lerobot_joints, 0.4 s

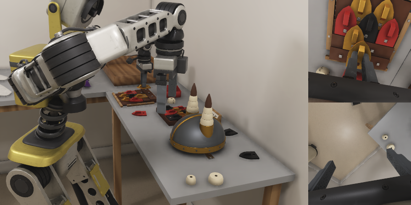R joints 121 40 -93 107 -63 98 -111, 379 -140 334, 0 0 -100, 0 100 0, 110. L joints 96 126 -106 78 89 -79 -12, 70 691 79, -1 -1 -100, -57 82 0, 11. Torso joints 395. Base. Camera 553 -944 651, -23 90 -37, 97 26 2
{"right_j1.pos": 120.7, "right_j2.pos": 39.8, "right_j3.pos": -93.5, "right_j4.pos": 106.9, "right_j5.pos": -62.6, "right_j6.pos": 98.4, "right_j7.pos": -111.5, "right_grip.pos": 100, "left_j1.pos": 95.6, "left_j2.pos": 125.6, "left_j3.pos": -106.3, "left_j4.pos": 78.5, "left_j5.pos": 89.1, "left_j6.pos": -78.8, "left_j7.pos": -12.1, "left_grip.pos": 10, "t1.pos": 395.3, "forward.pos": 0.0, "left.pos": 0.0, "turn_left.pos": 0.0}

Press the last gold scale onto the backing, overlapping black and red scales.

{"right_j1.pos": 120.7, "right_j2.pos": 39.8, "right_j3.pos": -93.5, "right_j4.pos": 107.0, "right_j5.pos": -62.6, "right_j6.pos": 98.4, "right_j7.pos": -111.5, "right_grip.pos": 100, "left_j1.pos": 98.1, "left_j2.pos": 125.7, "left_j3.pos": -112.1, "left_j4.pos": 70.2, "left_j5.pos": 90.4, "left_j6.pos": -75.1, "left_j7.pos": -20.6, "left_grip.pos": 0, "t1.pos": 395.4, "forward.pos": 0.0, "left.pos": 0.0, "turn_left.pos": 0.0}
